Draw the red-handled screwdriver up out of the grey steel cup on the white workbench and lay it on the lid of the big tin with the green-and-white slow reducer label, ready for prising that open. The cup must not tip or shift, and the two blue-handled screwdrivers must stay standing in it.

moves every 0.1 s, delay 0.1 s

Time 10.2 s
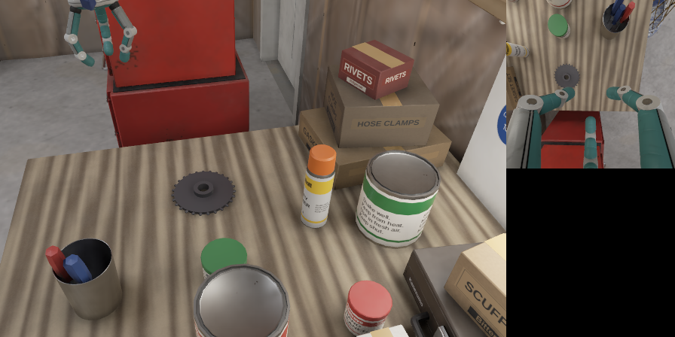C541 R428598447505599486405509529055t500465646i531518646m469518646e420528391

R500504498500504499500
R501505498500505499500
R501507498499506499500
R502509499499507499500e502510506
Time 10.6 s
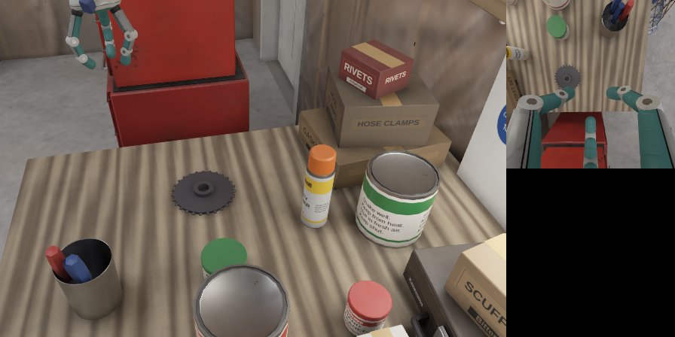C541 R429600447505599485406510533055t500465646i531518646m469518646e420529391

R501510499499508498500
R501512499499509498500
R501514499499509498500
R502515498499510498500
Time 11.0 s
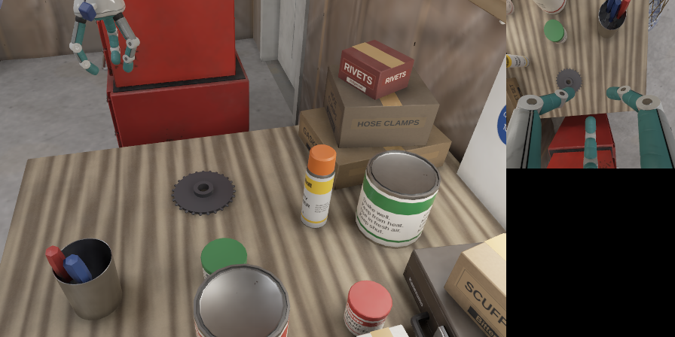C541 R430604447505598483410512542055t500465646i531518646m469518646e420532393

R503517498498511497500
R503518498498512497500
R503520498498512496500
R503520499498512496500
